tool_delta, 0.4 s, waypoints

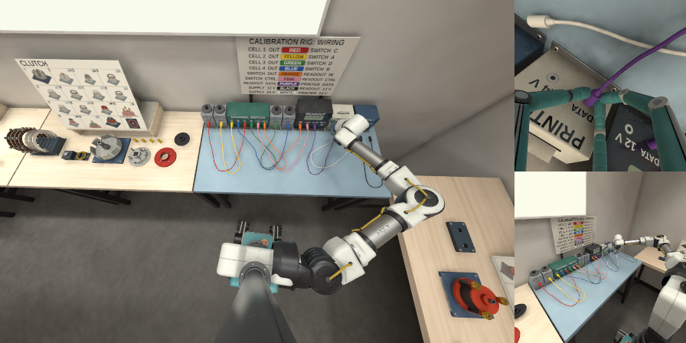R 450 869 614, 8 83 55, -99 11 -1, 7, tips 0 -20 197, 3 3 198, -4 2 198. Base. Camera 917, -1 93 36, 100 1 0

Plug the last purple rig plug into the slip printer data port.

R501500499500500500517t500483501i505502501m497503501 B500501500
